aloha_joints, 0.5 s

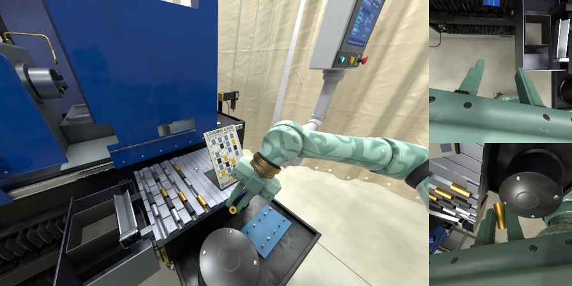R joints 105 69 -81 128 -96 80 -101, 449 -185 214, 6 51 -86, -68 -61 -41, 17. L joints 126 81 -58 135 152 -134 104, 410 338 378, 50 1 -87, 0 -100 -1, 50. Torso joints 166. Base. Head -23 29. Camera 233 -35 542, 81 -34 -48, -39 -92 0
[2.193, 1.422, -1.020, 2.359, 2.660, -2.331, 1.819, 0.45, 1.841, 1.205, -1.415, 2.241, -1.678, 1.397, -1.769, 0.15, 0.166, 0.000, 0.000, 0.000, -0.399, 0.499]

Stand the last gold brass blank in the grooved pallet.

[2.192, 1.423, -1.019, 2.359, 2.659, -2.329, 1.817, 0.45, 2.036, 0.721, -1.527, 2.251, -2.061, 1.580, -1.771, 0.00, 0.166, 0.000, 0.000, 0.000, -0.399, 0.499]
